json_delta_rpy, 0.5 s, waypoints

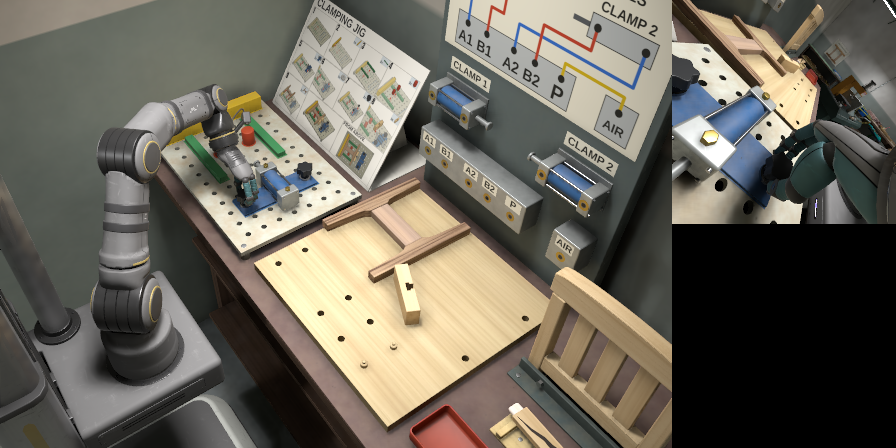R 404 192 70, 0 -1 -100, -5 -100 0, 30, tips 7 17 104, 20 58 105, 3 61 105. Base. Camera -52 -812 1078, 40 58 -71, 82 -57 0

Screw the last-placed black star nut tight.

{"arm": {"position": {"x": -1.7, "y": 0.2, "z": 14.0}, "rotation": {"roll": 0.2, "pitch": 0.2, "yaw": -1.0}, "grip": 0.48, "thumb": {"thumb_x": 2.1, "thumb_y": -6.4, "thumb_z": 0.1}, "index": {"index_x": -0.1, "index_y": 7.7, "index_z": 0.4}, "middle": {"middle_x": 0.0, "middle_y": 6.4, "middle_z": 0.1}}}
